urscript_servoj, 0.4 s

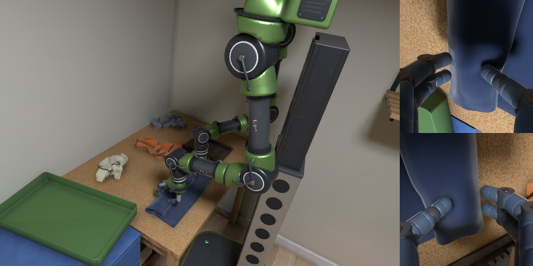R joints -44 -16 96 10 -88 51, 310 -39 61, 46 -6 -89, 88 -12 46, 34, tips 0 -26 146, 12 24 147, -12 25 147. L joints -12 -24 101 1 -89 4, 325 172 55, 46 -7 -89, -88 12 -46, 34, tips 0 26 145, 12 -25 147, -12 -25 147. Torso joints 816. Base. Camera -36 956 939, 25 -81 -52, -92 -37 13
servoj([-0.7745, -0.2714, 1.6712, 0.1733, -1.5345, 0.8902]) # right
rq_move(186) # right
set_thumb([0.000, -0.026, 0.146]) # right
set_index([0.012, 0.024, 0.147]) # right
set_middle([-0.012, 0.025, 0.147]) # right
servoj([-0.2047, -0.4118, 1.7551, 0.0190, -1.5604, 0.0632]) # left
rq_move(186) # left
set_thumb([0.000, 0.026, 0.145]) # left
set_index([0.012, -0.025, 0.147]) # left
set_middle([-0.012, -0.025, 0.147]) # left
set_torso([0.816])
set_base([0.000, 0.000, 0.0000])

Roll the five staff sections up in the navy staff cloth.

servoj([-0.7155, -0.2319, 1.6287, 0.1666, -1.5523, 0.8335]) # right
rq_move(172) # right
set_thumb([0.000, -0.033, 0.147]) # right
set_index([0.012, 0.025, 0.147]) # right
set_middle([-0.012, 0.025, 0.146]) # right
servoj([-0.2007, -0.3526, 1.7121, 0.0159, -1.5906, 0.0600]) # left
rq_move(178) # left
set_thumb([0.000, 0.030, 0.146]) # left
